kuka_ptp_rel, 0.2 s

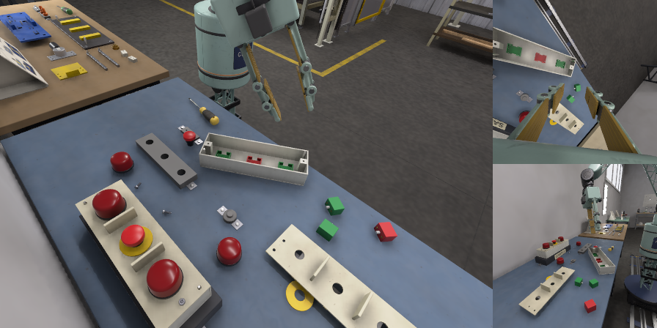R joints 45 40 93 37 51 -23, 736 -479 279, 36 30 -88, 64 61 47, 59. Torso joints 226. Base. Camera 968 -883 569, -43 52 -74, 71 70 8

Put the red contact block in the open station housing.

PTP_REL {A1 -1.74, A2 3.99, A3 -5.00, A4 2.91, A5 2.40, A6 -12.24}
